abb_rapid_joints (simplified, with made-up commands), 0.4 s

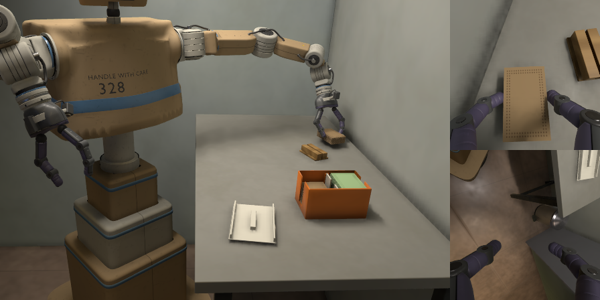R joints 127 67 -103 137 -75 3 133, 373 -310 176, 41 17 -89, 78 44 45, 66, tips 0 -41 146, 0 41 147. L joints 100 79 -118 48 -53 38 137, 387 671 45, 47 -21 -86, -41 -91 0, 56, tips 0 37 146, 0 -36 147. Torso joints 440. Base. Camera 1088 -592 533, -65 65 -38, 70 72 3
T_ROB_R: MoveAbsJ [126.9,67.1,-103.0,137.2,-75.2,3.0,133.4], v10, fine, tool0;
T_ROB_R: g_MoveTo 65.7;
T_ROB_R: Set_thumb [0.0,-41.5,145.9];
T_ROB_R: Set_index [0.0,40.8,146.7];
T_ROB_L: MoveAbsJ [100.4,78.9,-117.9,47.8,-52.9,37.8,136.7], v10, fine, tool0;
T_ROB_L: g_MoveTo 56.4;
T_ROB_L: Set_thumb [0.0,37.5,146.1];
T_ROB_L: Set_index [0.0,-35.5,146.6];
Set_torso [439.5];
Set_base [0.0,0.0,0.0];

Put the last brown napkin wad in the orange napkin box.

T_ROB_R: MoveAbsJ [126.9,67.0,-103.0,137.1,-75.2,3.0,133.4], v10, fine, tool0;
T_ROB_R: g_MoveTo 66.2;
T_ROB_R: Set_thumb [0.0,-41.0,145.9];
T_ROB_R: Set_index [0.0,41.2,146.7];
T_ROB_L: MoveAbsJ [103.0,80.1,-108.3,70.9,-56.9,21.4,149.8], v300, fine, tool0;
T_ROB_L: g_MoveTo 41.6;
T_ROB_L: Set_thumb [0.0,31.7,145.2];
T_ROB_L: Set_index [0.0,-29.1,145.7];
